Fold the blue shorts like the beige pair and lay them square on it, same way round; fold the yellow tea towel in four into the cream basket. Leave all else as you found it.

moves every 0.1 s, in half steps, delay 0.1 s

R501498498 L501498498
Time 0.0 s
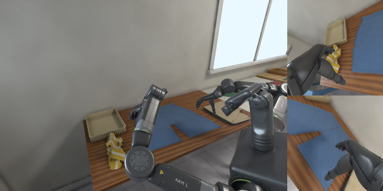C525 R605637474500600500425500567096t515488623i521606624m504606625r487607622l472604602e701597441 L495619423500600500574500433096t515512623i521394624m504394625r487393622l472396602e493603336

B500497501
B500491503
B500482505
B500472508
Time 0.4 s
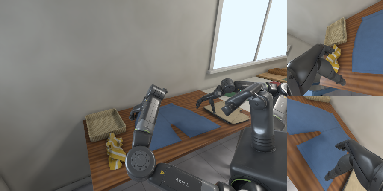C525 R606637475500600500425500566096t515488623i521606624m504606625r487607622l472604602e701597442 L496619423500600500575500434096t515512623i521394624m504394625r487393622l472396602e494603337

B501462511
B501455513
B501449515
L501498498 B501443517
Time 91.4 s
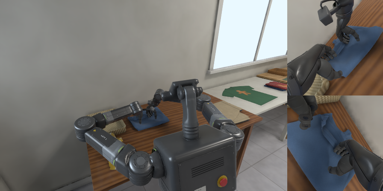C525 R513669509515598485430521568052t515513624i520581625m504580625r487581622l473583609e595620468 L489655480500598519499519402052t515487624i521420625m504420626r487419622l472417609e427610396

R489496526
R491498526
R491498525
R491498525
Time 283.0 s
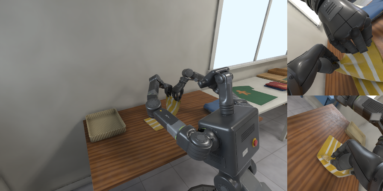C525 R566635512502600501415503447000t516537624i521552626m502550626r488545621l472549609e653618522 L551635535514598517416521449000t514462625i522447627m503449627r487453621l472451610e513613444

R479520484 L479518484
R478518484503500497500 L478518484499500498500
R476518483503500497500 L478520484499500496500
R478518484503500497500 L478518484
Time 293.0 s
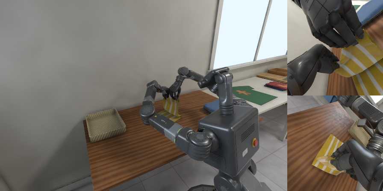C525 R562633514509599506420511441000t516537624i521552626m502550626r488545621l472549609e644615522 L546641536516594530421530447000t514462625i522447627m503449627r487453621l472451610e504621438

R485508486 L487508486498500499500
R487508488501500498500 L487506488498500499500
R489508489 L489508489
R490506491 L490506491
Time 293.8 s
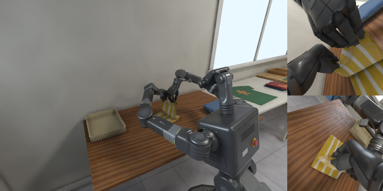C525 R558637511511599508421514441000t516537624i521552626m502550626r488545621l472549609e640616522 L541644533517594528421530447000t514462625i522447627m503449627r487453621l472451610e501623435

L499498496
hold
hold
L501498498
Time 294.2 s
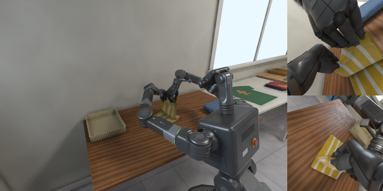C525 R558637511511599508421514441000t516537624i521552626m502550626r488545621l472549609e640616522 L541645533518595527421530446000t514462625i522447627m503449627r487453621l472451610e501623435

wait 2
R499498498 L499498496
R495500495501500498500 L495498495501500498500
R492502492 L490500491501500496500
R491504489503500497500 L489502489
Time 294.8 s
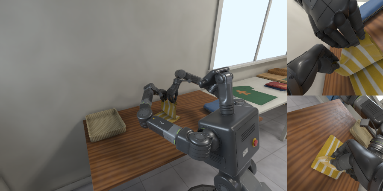C525 R557638510512599508421514441000t516537624i521552626m502550626r488545621l472549609e640616521 L541645533518594527421531447000t514462625i522447627m503449627r487453621l472451610e500623434

R489504489505500497500 L487504486501500496500
R487506486505500495500t505542476 L485502486502500494500
R483510485504500495500 L479506484502500494500
R480512482504500493500e474492495 L478510482502500494500
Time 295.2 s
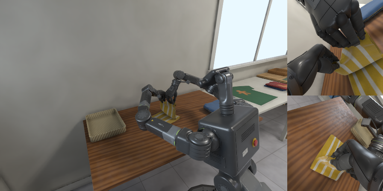C525 R555639509514598511421518441000t516537624i521552626m502550626r488545621l472549609e637615521 L538646530521594528422534447000t514462625i522447627m503449627r487453621l472451610e498626432

R478514482506500493500 L476514481502500492500
R478514482506500493500 L476514481502502492500
R478518482506500493500 L476514481502502492500
R480520482506500493500 L478518482502500492500
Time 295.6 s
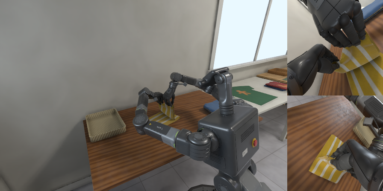C525 R550642506519597514422523442000t516537624i522552626m502550626r488545621l472549609e632614520 L533649527526592529424538448000t514462625i522447627m503449627r487453621l472451610e495630429

R480524482506500493500 L478524482502500492500e489522480
R478524482505500495500 L478526482502500492500
R478526482506500493500 L480526482502500492500
R480528482504500493500 L480528482502500492500
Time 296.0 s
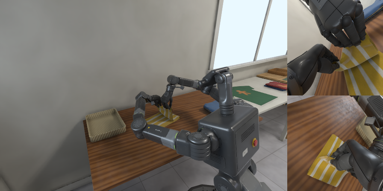C525 R546647502523596518423529443000t516537624i522552626m502550626r488545621l472549609e626614519 L529654524531590530426543448000t514462625i522447627m503449627r487453621l472451610e492634424

R480526482504500493500 L480528482500502492500
R480524482506500493500 L479526484500502492500
R480524482506500493500 L481524485502500492500
R482524483505500495500 L481524485502500492500
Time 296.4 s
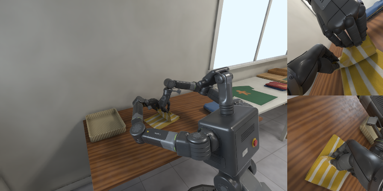C525 R542653499528594521425535444000t516537624i522552626m502550625r488545621l472549609e620615517 L525659521536588531428547449000t514462625i522447627m503449627r487453621l472451610e491640421

R482524483505500495500 L481524485502500492500
R481522485505500495500 L481524485502500492500
R481522485506500493500 L483522485502500494500
R482524483504500493500 L485520486502500494500
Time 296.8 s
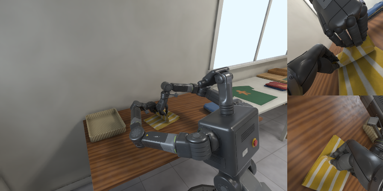C525 R538658497532592524426540445000t516537624i522552626m502549625r488545621l472549609e614616515 L521664518541586532431552450000t514462625i522447627m503449627r487453621l472451610e490645418

R482524483504500493500 L487518486502500494500
R483522485505500495500 L489516489502500494500
R483520485505500495500e471498484 L490512491502500494500
R483520485505500495500 L494508492
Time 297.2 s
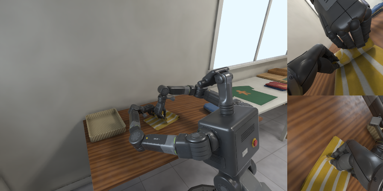C525 R534663494536589527428545447000t516537624i522552626m502549625r488545621l472549609e608618512 L518668516544583533433555451000t514462625i522447627m503449627r487453621l472451610e490649415

R483520485504500495500 L496506493501500498500
R483520485504500495500 L495502495e498498499
R485518486504500495500 L497504495e498498499
R487514488505500495500 L499502498502500501500
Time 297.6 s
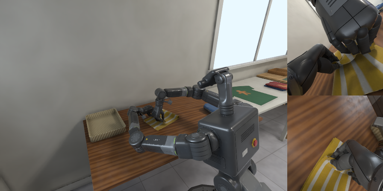C525 R531667491540587529430549448000t516537624i522552626m502549625r488545621l472549609e603618508 L517670515546583533434556451000t514462625i522447627m503449627r487453621l472451610e489650414

R490512491 L501500498502500499500
R492510492503500497500 L501498498
R496508493
R495504495502500499500
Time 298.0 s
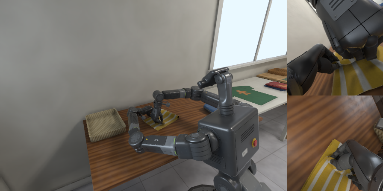C525 R528670489542585531432552449000t516537624i522552626m502549625r488545621l472549609e599619506 L516670515546582534434557451000t514462625i522447627m503449627r487453621l472451610e489650414

hold
hold
R502498499500500500500
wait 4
R506496502 L504498501
hold
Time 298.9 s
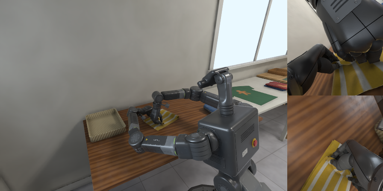C525 R528670489542585532432553450000t516537624i522552626m502549625r488545621l472549609e597619504 L516670515546582534434557451000t514462625i522447627m503449627r487453621l472451610e489650414

hold
L504496499
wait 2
Rt505541477
R504496501t504536481i497476488m502491494r500500499l499503500 L504496499t506459477i497524488m502512492r500497501l499497500
R506496502t501515493i499497498m501504498r499508500l498511501 L504494501t503482492i499503498m501498497r499488501l498489501
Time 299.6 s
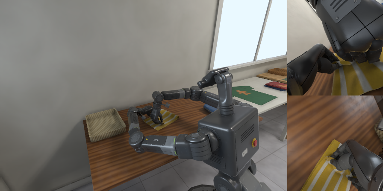C525 R528670489542585532432553450000t516537624i522552626m502549625r488545621l472549609e598619505 L517670515546582534434557451000t514462625i522447627m503449627r487453621l472451610e489650414

R506494502t499492500i500513500m502517500r499526503l500521501 L506492502t501507499i499488499m501486499r499479500l500479500
Rt499484501i500518499m502520501r499523501l500518500 L504492501t501517500i499484499m502484500r499481500l500482500
R502494499t499481501i500518498m502517500r501515500l501510499 L504490499t501521500i500483498m502483499r501491499l501490499
R502494499t499489501i500510499m501508500r501506499l501506499 L501490498t500512500i500491499m502491499r501494500l501494499
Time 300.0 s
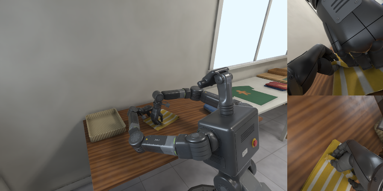C525 R529670489542585532432553450017t516532624i521563626m503564625r487566623l471567610e598619505 L517669515546582534434557451015t515467624i521437626m503437626r486434622l471433610e489650414

R501492498t500497500i500502500m500502500r500503500 L501490498t500503500i500498500
R499494498 L499492496r500497500l501497500
R497494495t500501500m500499500 L497492495m500501500
R497494495 L495492495
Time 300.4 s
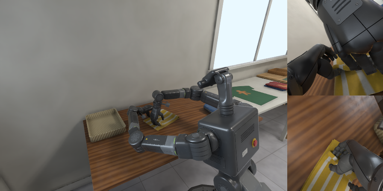C525 R528669489542585532432553450035t515521624i521572625m504572625r487572622l472573609e598618505 L517668515546582534434557451035t515478624i521428625m505428625r487428622l472427609e489649414

R496494493 L493492494
R494496492 L492492492
R491496489496500505500 L489494489496500507500
R488498491491500512500 L485498486491500512500
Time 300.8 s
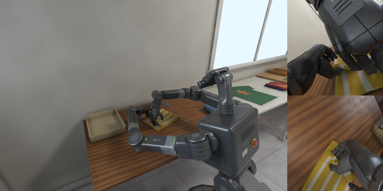C525 R527668488543585532432553450034t515522624i521571625m504572625r487572622l472573609e596618504 L515667514546582534434557451034t515478624i521429625m504429625r487428622l473426609e488649413

R488500491488500515500 L485498486488500515500
R490500491488500515500 L483500485488500515500
R489500487489500516500 L481498485489500518500
R489500487489500518500 L482500483489500516500
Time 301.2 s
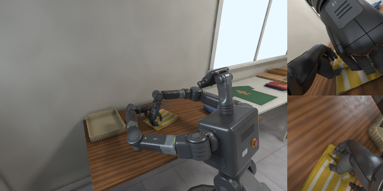C525 R524669486535590526428543446034t515522624i521571625m504572625r487572622l472573609e598621505 L511667511539588528430548448034t515478624i521429625m504429625r487428622l473426609e487645412

R487500488489500518500 L484498483489500516500
R486500490487500517500e510514509 L484500483488500515500e496472501
R489502489488500515500 L481500485487500517500
R489500489488500515500 L479500484487500517500
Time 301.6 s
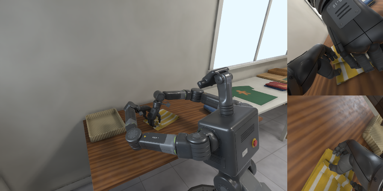C525 R520669483525595518424531443034t515522624i521571625m504572625r487572622l472573609e600624507 L507668508529593521425536444034t515478624i521429625m504429625r487428622l473426609e485641411

R489502489488500515500 L481500485489500516500
R487500488489500516500 L482498483490500514500
R487500488493500511500 L482500483493500511500
R485498486 L480498482
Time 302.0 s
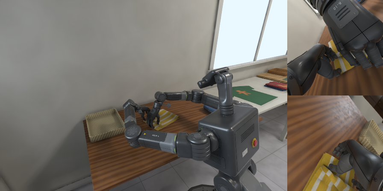C525 R517670481515598511421518441034t515522624i521571625m504572625r487572622l472573609e603627508 L502669504519597514422523442034t515478624i521429625m504429625r487428622l473426609e484636411

R483498485 L478498482
R483498485 L476496481
R483498485 L478496482
R483496485 L480496482
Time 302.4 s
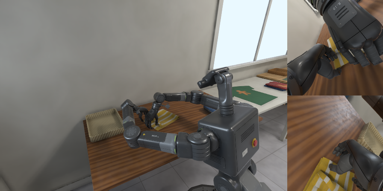C525 R513670478513599509421516441034t515522624i521571625m504572625r487572622l472573609e600628506 L497669501517598513422521442034t515478624i521429625m504429625r487428622l473426609e483636408

R485488486 L484490483
R487480488 L485482486
R489468489e485470488 L487466488e496480499
R491458489e487454488 L490456491e498474501
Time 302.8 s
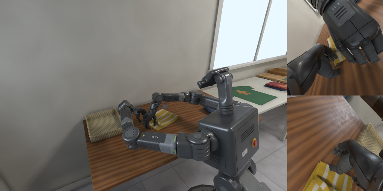C525 R510669475513599509421516441034t515522624i521571625m504572625r487572622l472573609e596627504 L493667498517598513421521442034t515478624i521429625m504429625r487428622l473426609e482635406

R492446492e489442487 L492446492
R492444492e490446485 L494444492
R495446495e490456485 L494444492
R497450495 L497450495
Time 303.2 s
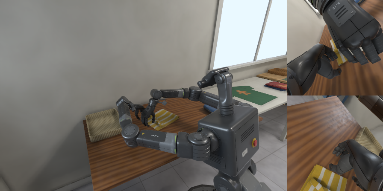C525 R508660474513599509421516441034t515522624i521571625m504572625r487572622l472573609e594617501 L491658496517598513421521442034t515478624i521429625m504429625r487428622l473426609e481630406

R499460498 L499460498
R501472496 L502472499
R502484499 L502484499
R502492499
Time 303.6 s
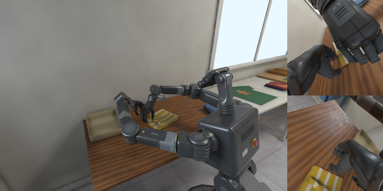C525 R507652473513599509421516441034t515522624i521571625m504572625r487572622l472573609e593612500 L490651495517598512421521442034t515478624i521429625m504429625r487428622l473426609e482627406

hold
hold
R509498506t500494500i500506500m500506500r500506500l500507500 L502494492499498502500
R516498517499500502500t500491500i500509500m500509500r500509500l501508500e515496512 L502492484498496501500
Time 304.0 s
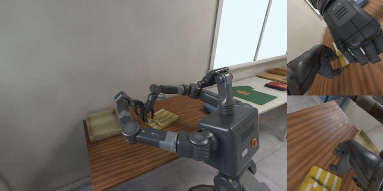C525 R506651473513599509421516441035t515522624i521571625m504572625r487572622l472574609e593612499 L490650495517598512421521442034t515478624i521429625m504429625r487428622l473426609e482626406

R526498528499500504500l500508500e527496524 L502486471497490503500
R534498536497500503500t500496500e533502530 L504482464497488503500
R542498545497498503500e542510534 L504478455496484505500
R546498552496498505500 L504476449495482505500
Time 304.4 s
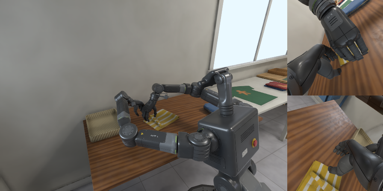C525 R511652479511599508421514441052t515513624i521580625m504580625r487581622l472583609e598611504 L490648490514598512425518436034t515478624i521429625m504429625r487428622l473426609e479626400

R549500555496498505500 L505476445495480505500
R549502557496498505500 L505478443495480505500
R549502557496498505500 L505478443495480505500
R549502555496498505500 L507478444495480505500
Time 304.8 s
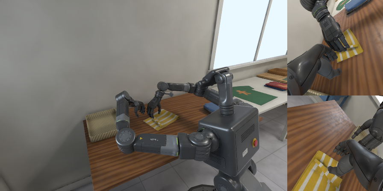C525 R520652489507600506421509439052t515513624i521580625m504580625r487581622l472583609e608614511 L490644479509599510434513426034t515478624i521429625m504429625r487428622l473426609e477624388

R549502555495498505500e549514526 L509480444495480505500
R547502554495498503500 L509480444495480503500
R547506554497498503500 L509482444495480503500e501486444
R548510552497496503500 L509482444495480503500
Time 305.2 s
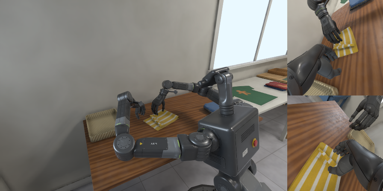C525 R529653500504600503422505438052t515513624i521580625m504580625r487581622l472583609e619617517 L491640468505600507444509417034t515478624i521429625m504429625r487428622l473426609e476622376

R550516553497496503500 L511484445493480502500
R549520555497498503500 L511484443493480502500
R547526554497498503500e542522512 L513484444493480502500
R544526551496498505500e539520509 L513484445495480503500
